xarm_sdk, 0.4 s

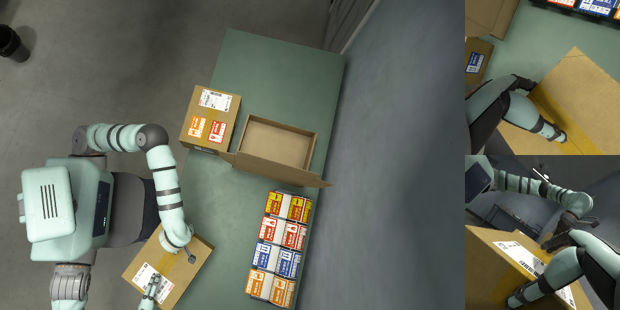R 302 -256 238, 1 61 -79, 31 75 58, 81, tips 22 -15 101, 18 83 106, 3 87 105. L 398 -116 242, -35 -55 -76, -40 -64 65, 81, tips 13 -2 106, 18 -98 100, 4 -100 102. Base. Camera 576 -6 1270, -1 20 -98, 100 3 -1
right.set_servo_cartesian([301.8, -256.4, 238.2, 143.5, -10.6, 165.2])
right.set_gripper_position(850)
right.move_thumb(22.3, -15.5, 101.4)
right.move_index(17.9, 82.6, 106.0)
right.move_middle(3.1, 86.7, 105.4)
left.set_servo_cartesian([397.8, -115.7, 241.9, 139.2, 0.4, -32.2])
left.set_gripper_position(850)
left.move_thumb(13.0, -1.5, 106.3)
left.move_index(18.3, -98.1, 100.2)
left.move_middle(3.8, -100.4, 102.2)
base.move(0.0, 0.0, 0.0)

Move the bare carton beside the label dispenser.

right.set_servo_cartesian([299.2, -290.0, 170.1, 143.2, -10.8, 160.9])
right.set_gripper_position(764)
right.move_thumb(13.3, -2.6, 104.7)
right.move_index(17.8, 82.5, 106.0)
right.move_middle(3.2, 87.1, 105.4)
left.set_servo_cartesian([399.6, -164.4, 174.6, 138.2, 0.0, -36.0])
left.set_gripper_position(739)
left.move_thumb(12.9, -1.0, 105.6)
left.move_index(17.9, -84.1, 105.9)
left.move_middle(3.5, -86.8, 105.9)
